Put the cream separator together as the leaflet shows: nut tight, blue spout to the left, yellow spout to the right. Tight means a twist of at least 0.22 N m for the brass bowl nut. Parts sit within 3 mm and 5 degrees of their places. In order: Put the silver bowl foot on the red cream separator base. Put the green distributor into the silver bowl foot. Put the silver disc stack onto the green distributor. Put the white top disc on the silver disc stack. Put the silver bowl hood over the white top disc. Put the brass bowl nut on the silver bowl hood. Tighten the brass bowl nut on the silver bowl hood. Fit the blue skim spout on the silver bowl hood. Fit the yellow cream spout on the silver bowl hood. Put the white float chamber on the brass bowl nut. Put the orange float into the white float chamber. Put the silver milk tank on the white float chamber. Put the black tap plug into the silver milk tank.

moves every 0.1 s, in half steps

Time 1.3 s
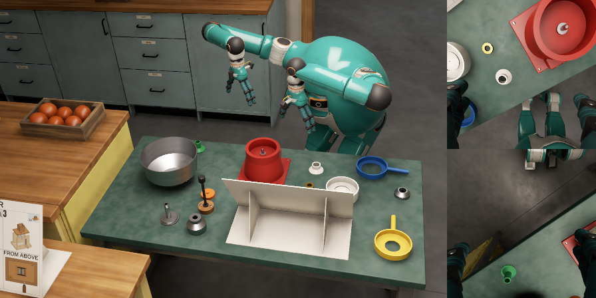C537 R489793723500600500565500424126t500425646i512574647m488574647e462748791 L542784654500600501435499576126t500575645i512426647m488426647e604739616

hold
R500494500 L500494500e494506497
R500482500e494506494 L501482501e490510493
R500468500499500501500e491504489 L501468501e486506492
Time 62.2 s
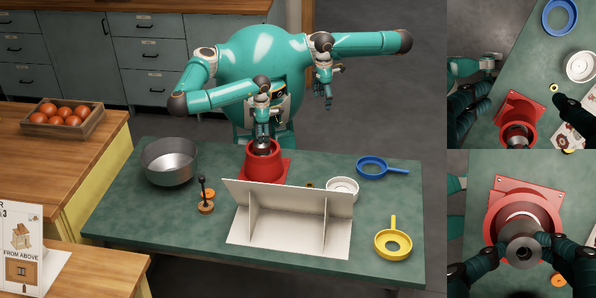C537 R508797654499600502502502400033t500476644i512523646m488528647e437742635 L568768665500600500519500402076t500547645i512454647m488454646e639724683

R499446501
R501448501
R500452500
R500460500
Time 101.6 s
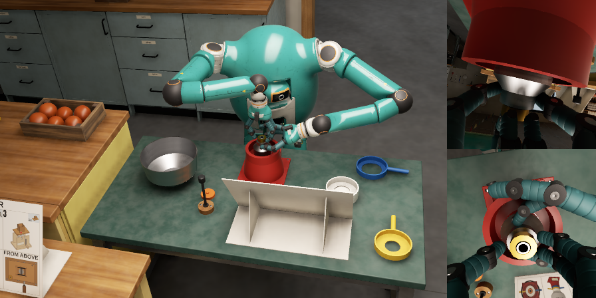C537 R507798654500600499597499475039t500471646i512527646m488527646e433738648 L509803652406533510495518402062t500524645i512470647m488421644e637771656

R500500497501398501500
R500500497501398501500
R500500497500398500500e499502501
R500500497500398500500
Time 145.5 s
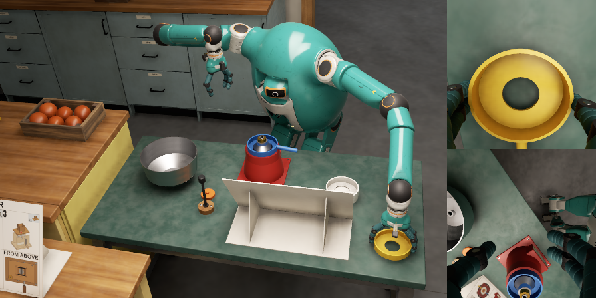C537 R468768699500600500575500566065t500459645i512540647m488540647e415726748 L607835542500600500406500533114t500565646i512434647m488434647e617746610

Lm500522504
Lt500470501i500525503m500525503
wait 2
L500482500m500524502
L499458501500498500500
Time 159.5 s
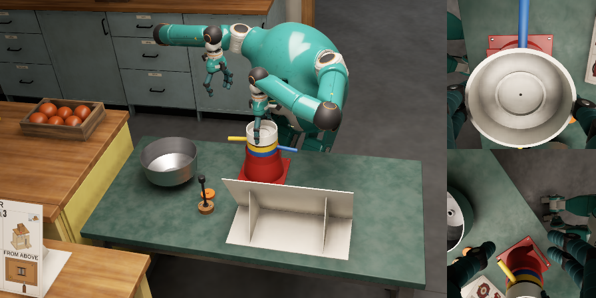C537 R468768699500600500575500566065t500459645i512540647m488540647e415726748 L508790653500600500467500406112t500565646i512435647m488435647e560744602

L500518500
L500512500
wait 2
Lt500486502i500513502m500513502
L501500499t500500501i500500501m500500501
Lt500501500i500498500m500498500
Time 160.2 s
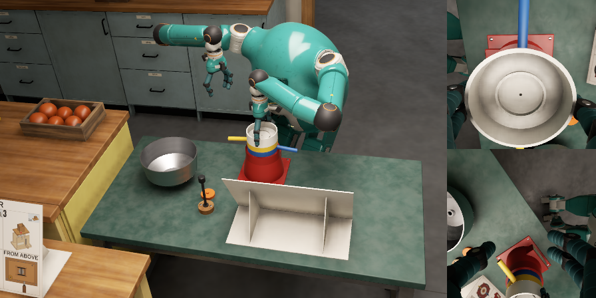C537 R468768699500600500575500566065t500459645i512540647m488540647e415726748 L508792653500600500467500406116t500567646i512434647m488434647e561746602

L499496499t500502500i500497500m500497500
L499484499t500503500i500497500m500497500
L500472500t500505501i500494500m500494500
L500468500t500507500
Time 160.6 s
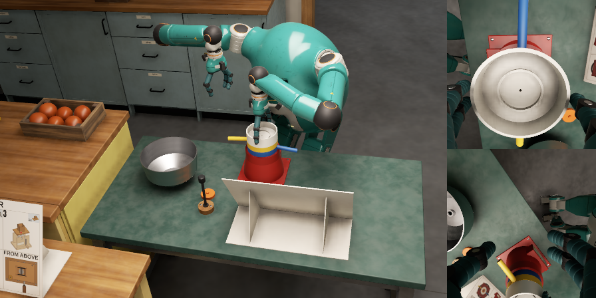C537 R468768699500600500575500566065t500459645i512540647m488540647e415726748 L508788653500600500467500406126t500571646i512428647m488428647e561744602

L500472500
L500484500i500499500
hold
hold
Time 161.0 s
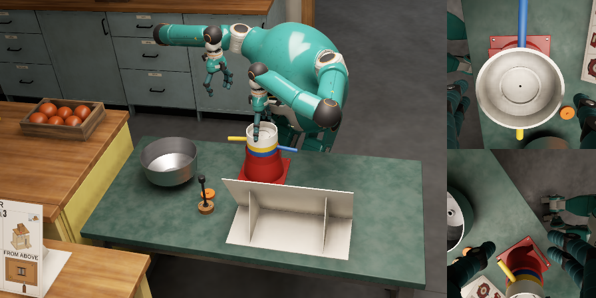C537 R468768699500600500575500566065t500459645i512540647m488540647e415726748 L508785653500600500467500406126t500575646i512426647m488426647e560741602

R483510486 L490478496500502500500t500496500i500504500m500504500
R464520471500502500500 L476460488500504500500t500488500i500512500m500512500e492460506
R446528455500504500500 L449466472500508500500e483456509
R433534446500506500500 L423482458500512500500t500490499i500511499m500510499
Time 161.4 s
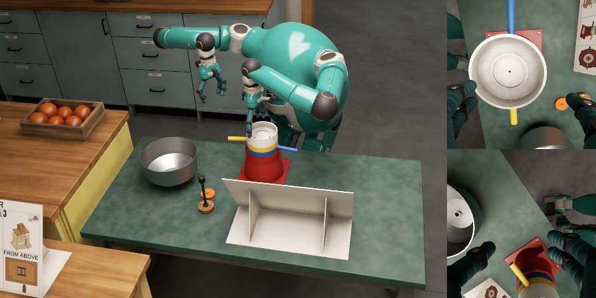C537 R460773691500600500576500565065t500459645i512540647m488540647e414730748 L500779649500600500463500407110t500564646i512437647m488437647e558735603

R427540440500506500500 L409500453500516500500t500493499i500511499m500510499
R426538439500508500500 L405514451500518500500t500494500i500511500m500511500
R426538439499508501500 L405524451497518500500t500494500i500505500m500505500
R426540439499508501500 L406532450499520501500t500494500i500505500m500505500
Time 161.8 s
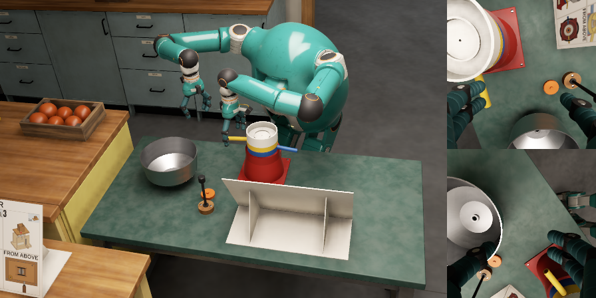C537 R443781678500600501580499560065t500459645i512540647m488540647e414737745 L479782638501600500451500413092t500557646i512447647m488447647e546738606

R429540439499508501500e504518476 L409542453499522501500t500495500i500501500m500500499
R429542439499508501500e507516470 L413552454499522501500t500498501i500507500m500507500
R427542437499510501500e508518466 L422564460499522501500t500501500i500502500m500502500
R429544439499508501500 L430576465499522501500t500499500i500502500m500503500
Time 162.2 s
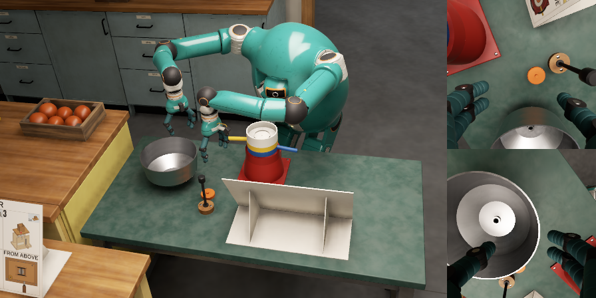C537 R427791665501600501584499555065t500459645i512540647m488540647e415741738 L461794629501600500437501422086t500554646i512452646m488451646e534743612

R432544441499506501500 L442590471499520501500t500488499i500508500m500508500
R437544447497506500500 L453596476499520501500t500497499i500499500m500499500
R454540458 L469604483500518500500t500499500
R471532475499502501500 L480602489499514501500
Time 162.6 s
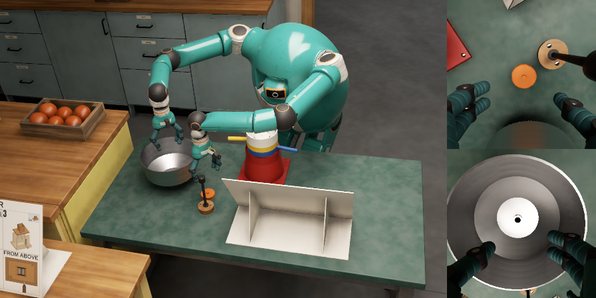C537 R415800654501600500585499552065t500459645i512540647m488540647e418746729 L452815624501600500427501432081t500550645i512452647m488452647e526753618

R487518487 L490582496500510503500
L497558500
R500500500 L499530501499502501500i500499500
hold
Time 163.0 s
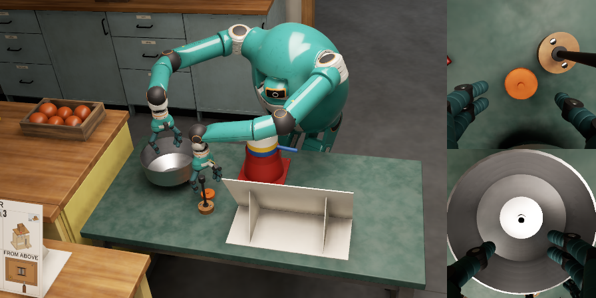C537 R414802654500600500586500552065t500459645i512540647m488540647e419748728 L451826623500600500424500435083t500551646i512451646m488451646e525760620

R500500500
L500500500
L500504500t500496500i500504500m500505500
L499516499t500488500i500512500m500512500
L499532499i500512500m500512500
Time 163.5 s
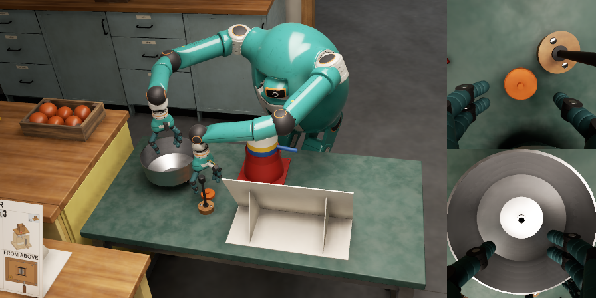C537 R414802654500600500586500552065t500459645i512540647m488540647e419748728 L451827623500600500424500434076t500547646i512454647m488454646e525761621

L500542500t500491500i500512500m500512500
L500544500t500495500i500512500m500512500
L500536500t500489500i500512500m500512500
L500524500t500489500i500505500m500505500
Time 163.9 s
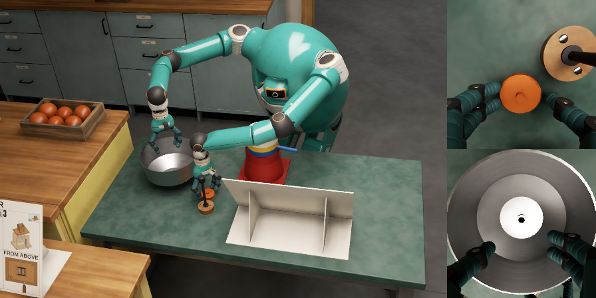C537 R414802654500600500586500552065t500459645i512540647m488540647e419748728 L451835623500600500425500434054t500538646i512467647m488467647e524765623

L501512501t500497500i500505500m500505500
L501510501t500496499i500505499m500505499
Lt500490497i500510498m500510498
Lt500483496i500513497m500513497
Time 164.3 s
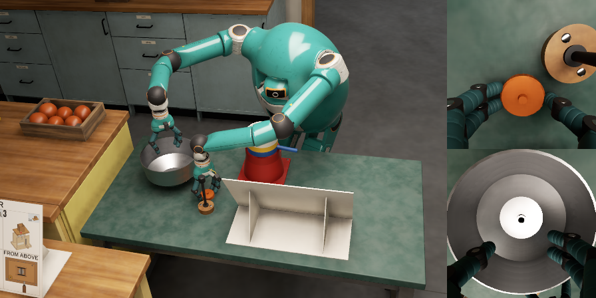C537 R414802654500600500586500552065t500459645i512540647m488540647e419748728 L451837623500600500425500434049t500536646i512470647m488470646e524766623

Lt500483496m500512497
hold
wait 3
L501482501
L501458501
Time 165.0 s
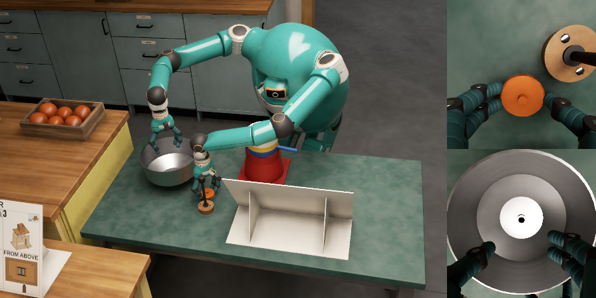C537 R414802654500600500586500552065t500459645i512540647m488540647e419748728 L451834623500600500424500434048t500535645i512470646m488470646e524765623

L504428501500498500500
L511406506500496500500
L520396511500496500500
L530396515501494499500
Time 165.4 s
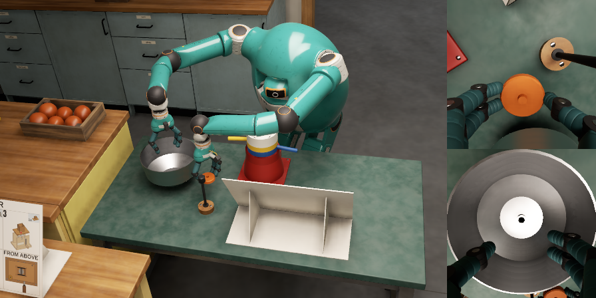C537 R414802654500600500586500552065t500459645i512540647m488540647e419747728 L454814625500600499426499432048t500535645i512470646m488470646e528756618

L541402521501494499500
L553408526501494499500
L561416532501492499500
L568424536500492500500
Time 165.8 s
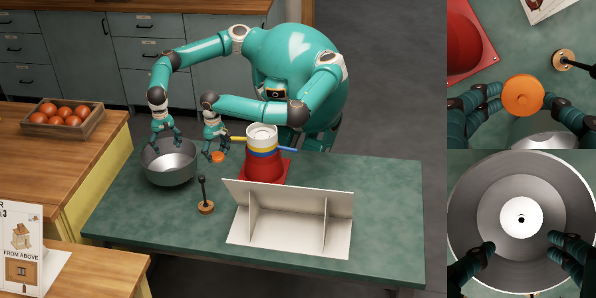C537 R414802654500600500586500552065t500459645i512540647m488540647e419748728 L466794631500600500430499429048t500535645i512470646m488470646e536746611

L577434542500494500500
L584442543501494499500
L585450544501492499500
L588454547501492499500
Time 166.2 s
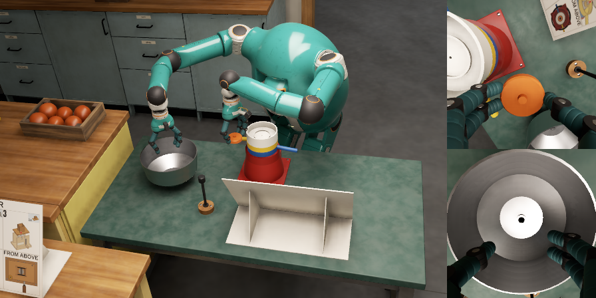C537 R414802654500600500586500552065t500459645i512540647m488540647e419748728 L482783640499600499433499426048t500535645i512470646m488470646e547740606

L592462549503494497500
L591470547504496499500e551474488
L581490543503496500500
L567512537501496499500
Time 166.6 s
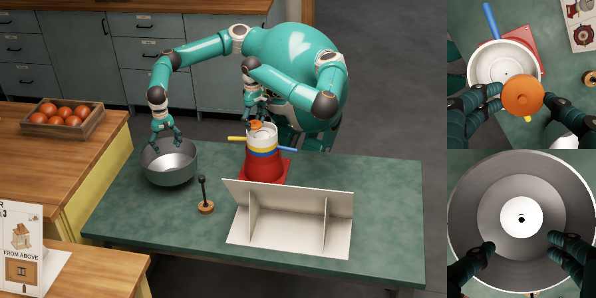C537 R414802654500600500586500552065t500459645i512540647m488540647e419747728 L504778651499600499436499423048t500535645i512470646m488470646e558734603

L541534524
L517538511
L506526503
L501510501
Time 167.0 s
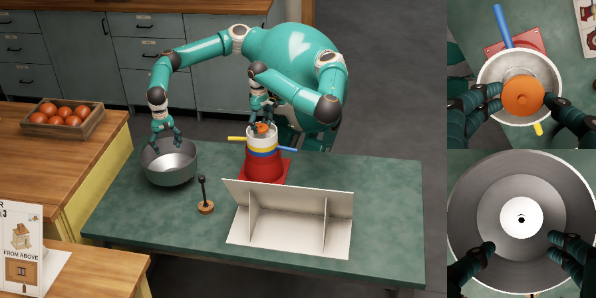C537 R414802654500600500586500552065t500459645i512540647m488540647e419747728 L508784653500600500437500422048t500535645i512470646m488470646e561738602

hold
hold
L500506503499500499500
L503512506497500497500
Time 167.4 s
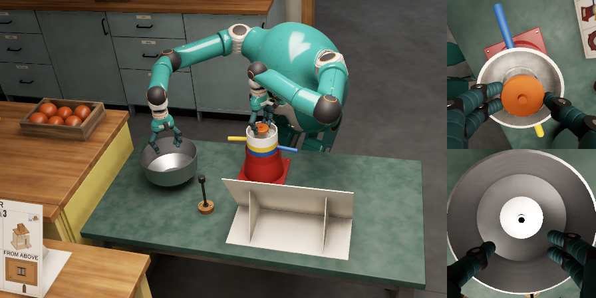C537 R414802654500600500586500552065t500459645i512540647m488540647e419747728 L508785653500600500437500422048t500535645i512470646m488470646e560738602

L501518504
L501520501
L500522500
L500520500
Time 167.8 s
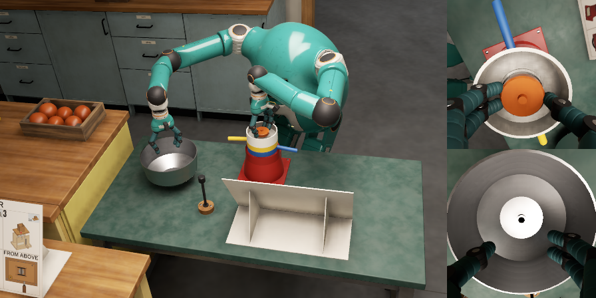C537 R414802654500600500586500552065t500459645i512540647m488540647e419747728 L508789654501600499437500422048t500535645i512470646m488470646e559740602

L500512500
L500504500
hold
hold
R499524499t500505500i500495500m500495500 Lt500492499i500507499m500506499
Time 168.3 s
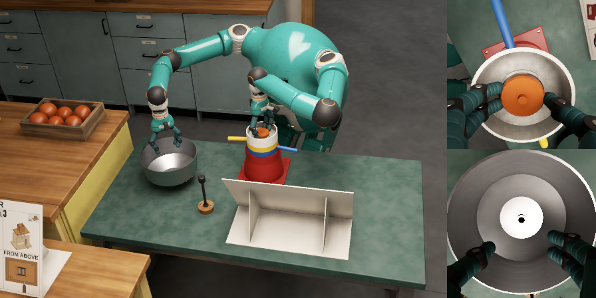C537 R414802654500600500586500552065t500459645i512540647m488540647e419747728 L508790654501600499437500422048t500535645i512470646m488470646e560741602

R499548499 L500498500t500501500i500501500m500501500
R499572499t500505500i500495500m500495500 Lt500502500i500498500m500499500
R500584500t500505500i500495500m500495500 Lt500502500i500497500m500497500
R500590500t500505500i500495500m500495500 Lt500503500i500496500m500496500
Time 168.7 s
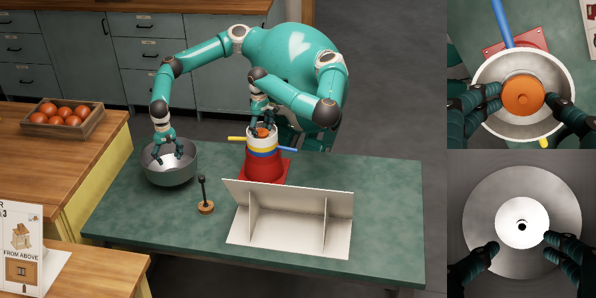C537 R414819653500600500586500552053t500465645i512534647m488535647e420755727 L508790654501600499437500422053t500538646i512468647m488468646e560741602

R500586500i500497499m500497499e506536497 L500498500t500505500i500493500m500492500
R500570500t500512498i500491498m500491498 L500490500t500503500
R499550501t500503499i500497499m500497499 L500480500t500501500m500495500
R500524500t500499500i500500501m500500501 L500478500t500499500
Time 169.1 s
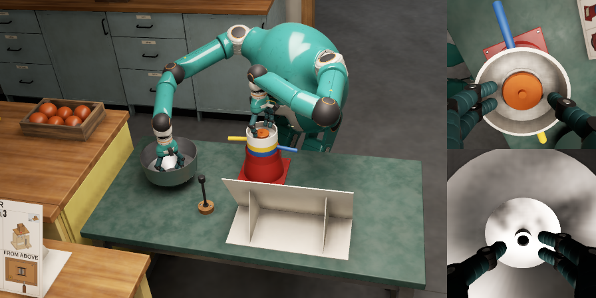C537 R414832654500600500586500552039t500472644i512528646m488528646e421762727 L508787654501600499437500422062t500541646i512462647m488462646e559740602

Rt500495501i500503501m500503501 L500482500
R500500500 L500488500
hold
hold
hold
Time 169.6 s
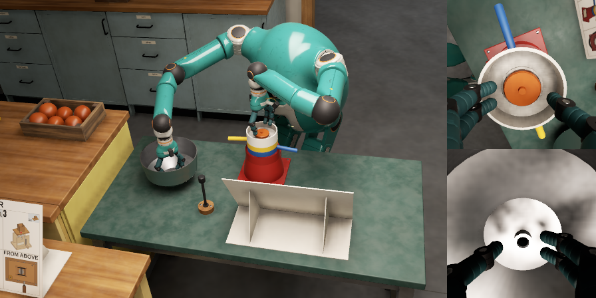C537 R414833654500600500586500552046t500468645i512531647m488531647e421762727 L508785654501600499437500422062t500540646i512461647m488461646e559739602

R500510500t500505500i500495500m500495500
R501518501
R501520501i500495500m500495500
R500516500t500505500i500495500m500495500
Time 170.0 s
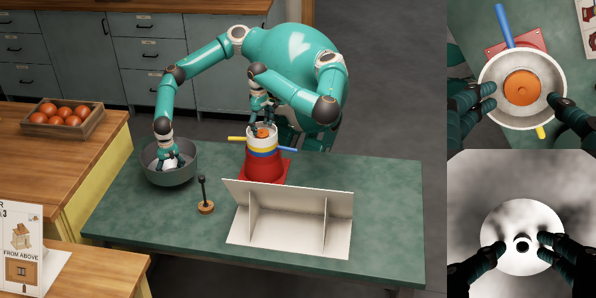C537 R414836654500600500586500552037t500472645i512527647m488527647e422764726 L508785654501600499437500422062t500540646i512461647m488461646e559739602

Rt500505500i500495500m500495500
Ri500495500m500495500
R500502500t500505500i500495500m500495500
Rt500504500i500495500m500495500
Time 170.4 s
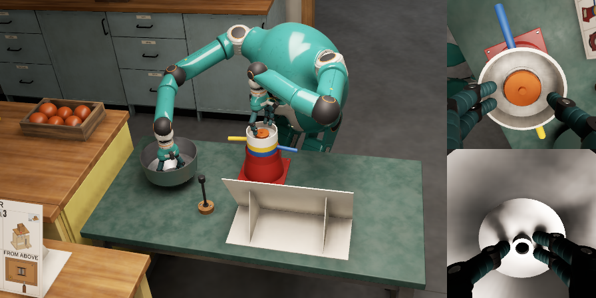C537 R414836654500600500586500552026t500478645i512521647m488521647e422764726 L508785654501600499437500422062t500540646i512461647m488461646e559739602

Rt500504500i500495500m500495500
Rt500504500i500495500m500495500
Rt500504500i500495500m500495500
Rt500499500i500499500m500495500
Rt500505499i500496499m500496499
Rt500516493i500488495m500489495
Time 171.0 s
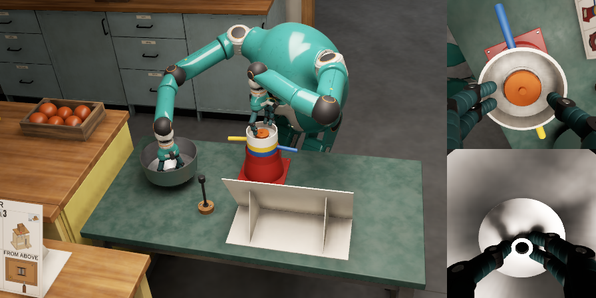C537 R414836654500600500586500552019t500481646i512517647m488516647e422764726 L508785654501600499437500422062t500540646i512461647m488461646e559739602

Rt500527487i500480491m500481491
Rt500529485i500478490m500479490
R500502500
Rt500527486m500479491
R501498501 L501498499
R504482501 L510488487
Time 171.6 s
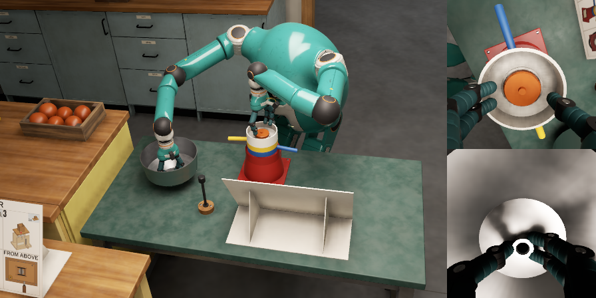C537 R414837654500600500586500552015t500483645i512515646m488515646e422764726 L509785653501600499437500422062t500540646i512461647m488461646e559739602

R510462504 L518474473500502500500
R530434510499502501500 L529460462501506501500
R553418518 L536452452501508501500
R565414525500502500500 L540448447501508501500
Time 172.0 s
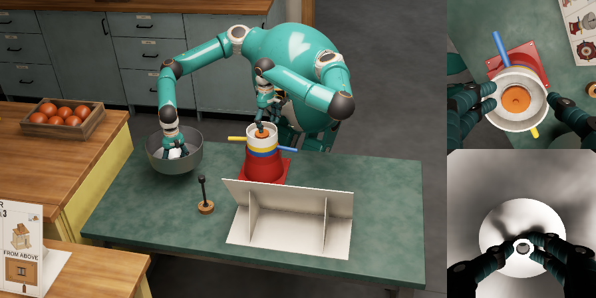C537 R421825656500600500586500551015t500483645i512515646m488515646e419759730 L514777646500600499434500425062t500540646i512461647m488461646e571734601

R570420529501504499500e486460520 L538450450501508501500
R572422529e490460516 L529462462
R575424529500504500500e493464510 L521474473500502500500
R575424529500504500500e496466504 L511486486
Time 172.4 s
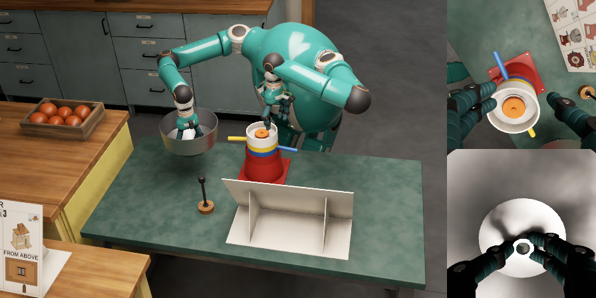C537 R439806663499600500588501548015t500483645i512516646m488515646e417751734 L521768636499600500431500428062t500540646i512461647m488461646e584730601

R577426530501504499500e499466499
R577424530501504499500e503464494
R577426530501504499500e506464489
R578428529e508462483
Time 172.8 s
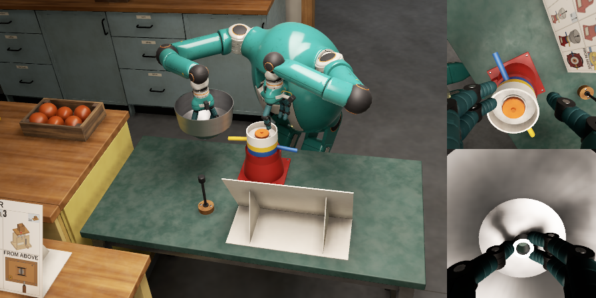C537 R456790670500600500589500546015t500483645i512516646m488515646e417743733 L521768636500600500431500427062t500540646i512461647m488461646e584730602

R580432530501502499500e510464479
R580432530500504500500e512456476
R575440529e515442479
R561460523e515448484
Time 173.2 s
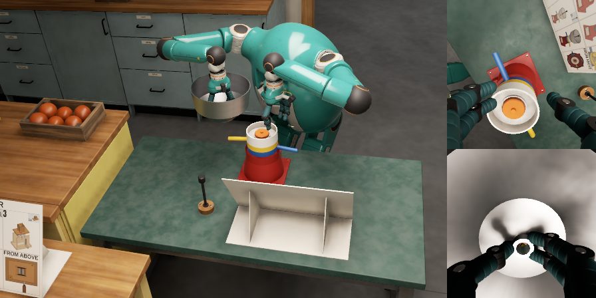C537 R472777677499600500590501544015t500484645i512516646m488515646e420733728 L521768636500600500431500427062t500540646i512461647m488461646e584731601

R543480517e511470489
R523492508
hold
hold
hold
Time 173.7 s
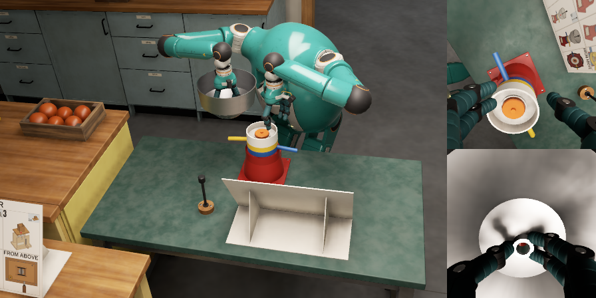C537 R476776678500600500590500544015t500483645i512516646m488515646e421729727 L521768636500600500431500427062t500540646i512461647m488461646e584730601

L500500500 B500500501
B500500509
R500498500 B500500522
B500500538
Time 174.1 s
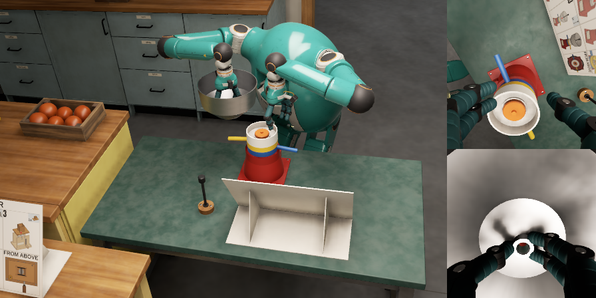C537 R477776677500600500589500546015t500483645i512516646m488515646e422729723 L523768636500600500433500426062t500540646i512461647m488461646e588730603

B500500551
B500500561
Rm500478490 B500500567
B500500569
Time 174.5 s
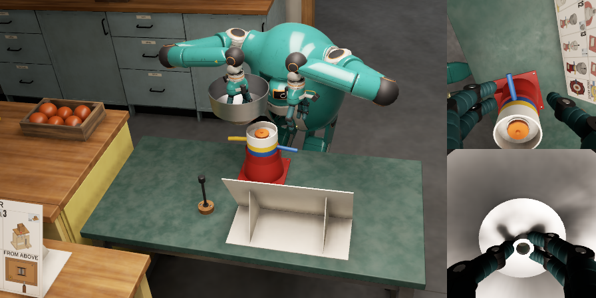C537 R489776665500600500579500562015t500483645i512516646m488515646e426729701 L542768633499600500448500415062t500540646i512461647m488461646e611730612

B500500567
B501500561
B501500551
B500500538
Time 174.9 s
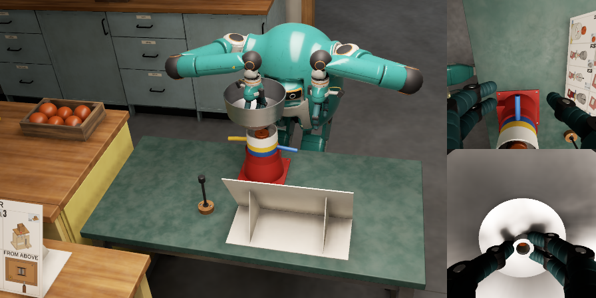C537 R504776655500600500566500575015t500483645i512516646m488515646e434729678 L561768633499600500465500406062t500540646i512461647m488461646e633730626

B500500522
B500500508
hold
hold
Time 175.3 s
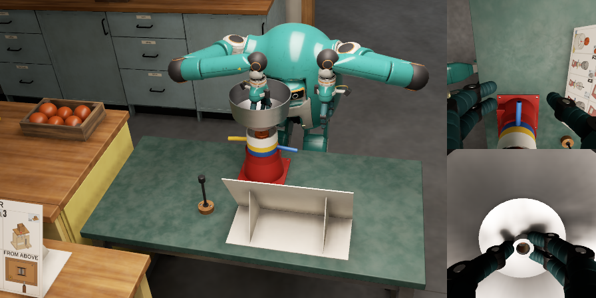C537 R507776653500600500562500578015t500483645i512516646m488515646e437729674 L565768634499600500469500405062t500540646i512461647m488461646e637730629

hold
hold
R503512500501500499500
R503526500
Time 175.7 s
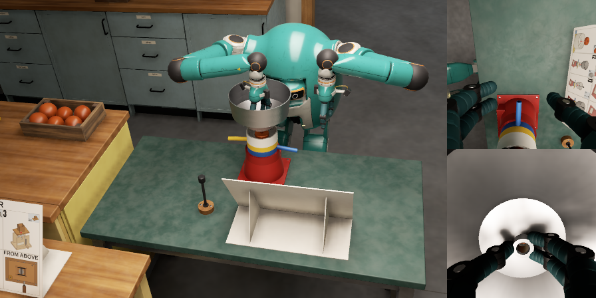C537 R507777653500600500563500578015t500483645i512516646m488515646e436730674 L565768634499600500468500405062t500540646i512461647m488461646e637730629

R503532500500500497500
R504528499501500496500
R503520500
R501514501
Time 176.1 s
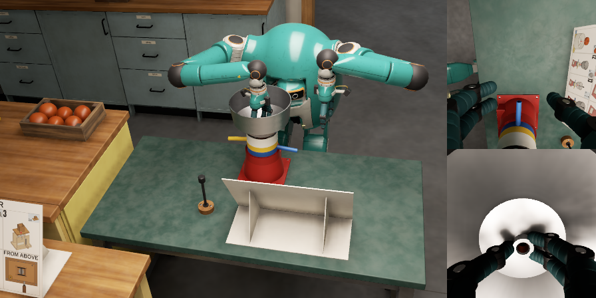C537 R508784653502600501563498578015t500483645i512516646m488515646e436735673 L565768634500600500468500405062t500540646i512461647m488461646e637730629

R501510501
R500508500
R500504500
hold
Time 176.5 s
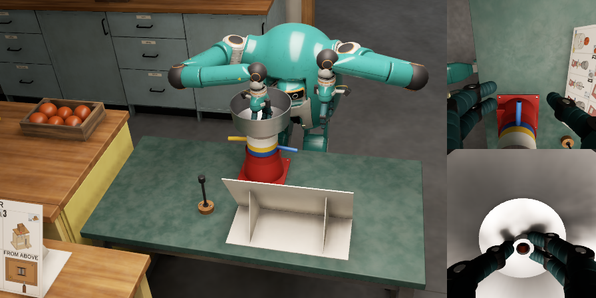C537 R508786653502600501563498578016t500483645i512516646m488516646e436736673 L565768634500600500468500405062t500540646i512461647m488461646e637730629

hold
R500502500t500514494i500489496m500488495
R500500500t500501500i500499500m500499500
Rt500498500i500501500m500501500
R500496500t500497500i500502500m500503500
R500482500t500497500i500503500m500504500
R500460500t500492500i500508500m500509500
R500434500t500487500i500513500m500513500
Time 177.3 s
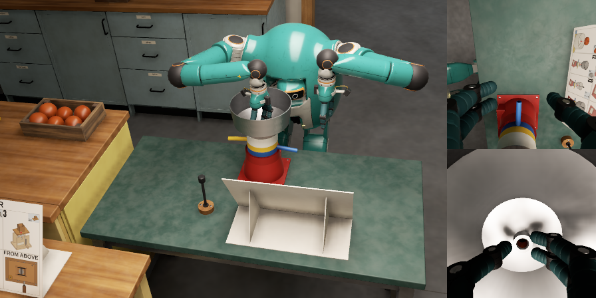C537 R508781653502600501563498578025t500478645i512520647m488520647e436734673 L565768634500600500468500405062t500540646i512461647m488461646e637730629

R499414501t500489500
R499404501e511438508
R497402497e507418521
R484412487e503434523
